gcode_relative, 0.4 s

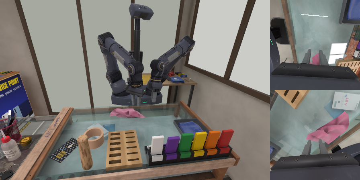R 454 -40 1022, -4 4 -100, -61 -79 -1, 26. L 405 77 1022, 14 -7 -99, 99 -1 15, 27. Base. Camera 1122 -107 1405, -91 8 -40, 8 100 2

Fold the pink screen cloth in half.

T1 G91 G1 X-8.2 Y-54.7 Z-7.1 A-0.9 B-0.8 C13.1 S25.7
T2 G91 G1 X-13.7 Y-51.1 Z-5.5 A1.2 B3.2 C0.4 S27.0
